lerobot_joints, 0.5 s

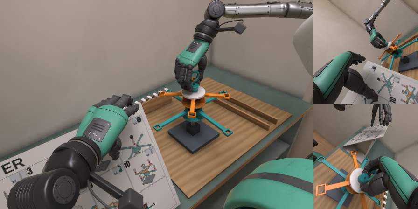R joints 124 37 -103 90 136 -67 -48, 489 -38 231, -1 -1 -100, -8 100 -1, 22, tips 13 28 124, 22 66 125, 4 64 125, -12 60 122, -28 62 109. L joints 1 45 42 135 105 -68 -38, 406 250 266, 54 -39 -74, -34 70 -62, 96, tips 15 12 123, 21 -106 124, 4 -106 125, -13 -107 122, -28 -104 102. Torso joints 210. Base. Camera 75 360 565, 70 -43 -57, -57 -82 -9
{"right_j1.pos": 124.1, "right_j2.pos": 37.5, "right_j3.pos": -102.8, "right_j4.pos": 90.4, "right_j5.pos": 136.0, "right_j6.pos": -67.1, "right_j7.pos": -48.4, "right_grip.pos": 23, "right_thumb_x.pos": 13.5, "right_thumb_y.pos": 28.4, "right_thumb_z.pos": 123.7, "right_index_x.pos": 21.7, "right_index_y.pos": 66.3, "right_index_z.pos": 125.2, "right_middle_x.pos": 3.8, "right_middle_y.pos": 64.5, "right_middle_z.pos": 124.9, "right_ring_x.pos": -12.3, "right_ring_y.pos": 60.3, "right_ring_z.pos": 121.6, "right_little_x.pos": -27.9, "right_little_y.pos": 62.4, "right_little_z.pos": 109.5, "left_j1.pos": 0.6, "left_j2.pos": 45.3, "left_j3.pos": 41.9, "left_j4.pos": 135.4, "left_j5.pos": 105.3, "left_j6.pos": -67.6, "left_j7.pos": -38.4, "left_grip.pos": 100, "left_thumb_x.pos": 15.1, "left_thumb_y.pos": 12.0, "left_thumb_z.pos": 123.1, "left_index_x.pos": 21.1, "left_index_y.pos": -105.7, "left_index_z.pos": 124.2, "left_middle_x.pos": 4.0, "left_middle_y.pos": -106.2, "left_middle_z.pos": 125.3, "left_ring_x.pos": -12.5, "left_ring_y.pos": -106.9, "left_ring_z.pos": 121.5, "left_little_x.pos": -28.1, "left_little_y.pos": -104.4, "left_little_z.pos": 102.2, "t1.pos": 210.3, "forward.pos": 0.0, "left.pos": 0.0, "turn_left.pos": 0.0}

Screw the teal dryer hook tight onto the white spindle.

{"right_j1.pos": 150.9, "right_j2.pos": 35.5, "right_j3.pos": -126.5, "right_j4.pos": 112.8, "right_j5.pos": 106.9, "right_j6.pos": -43.2, "right_j7.pos": 34.8, "right_grip.pos": 7, "right_thumb_x.pos": 17.1, "right_thumb_y.pos": 44.0, "right_thumb_z.pos": 119.1, "right_index_x.pos": 20.9, "right_index_y.pos": 56.2, "right_index_z.pos": 122.3, "right_middle_x.pos": 4.0, "right_middle_y.pos": 60.1, "right_middle_z.pos": 123.9, "right_ring_x.pos": -12.3, "right_ring_y.pos": 59.5, "right_ring_z.pos": 121.6, "right_little_x.pos": -27.9, "right_little_y.pos": 61.6, "right_little_z.pos": 109.5, "left_j1.pos": 0.4, "left_j2.pos": 45.1, "left_j3.pos": 41.8, "left_j4.pos": 135.4, "left_j5.pos": 105.2, "left_j6.pos": -67.7, "left_j7.pos": -38.6, "left_grip.pos": 100, "left_thumb_x.pos": 15.1, "left_thumb_y.pos": 12.0, "left_thumb_z.pos": 123.1, "left_index_x.pos": 21.1, "left_index_y.pos": -105.7, "left_index_z.pos": 124.2, "left_middle_x.pos": 4.0, "left_middle_y.pos": -106.2, "left_middle_z.pos": 125.3, "left_ring_x.pos": -12.5, "left_ring_y.pos": -106.9, "left_ring_z.pos": 121.5, "left_little_x.pos": -28.1, "left_little_y.pos": -104.4, "left_little_z.pos": 102.2, "t1.pos": 211.4, "forward.pos": -0.1, "left.pos": 0.1, "turn_left.pos": 0.0}
